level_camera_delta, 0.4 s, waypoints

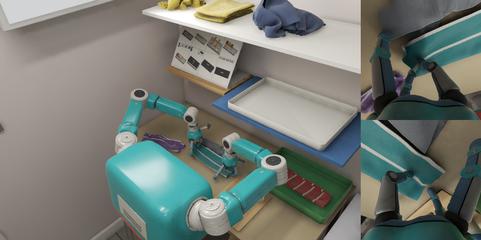R 158 1140 1075, -4 100 6, 54 7 -84, 44, tips 0 -27 123, 96 0 108, 0 30 123, -95 0 110. L 0 1114 1253, 9 100 -4, 90 -10 -42, 0, tips 0 1 124, 75 0 122, 0 -12 125, -75 0 122. Base. Camera 1153, -5 59 80, 100 8 0

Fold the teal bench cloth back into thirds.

R496504506501500501482t500508500i500500500m500497501r498500498 L500500501500500500499t500480486i500500500m500529480r499500500 B500500500
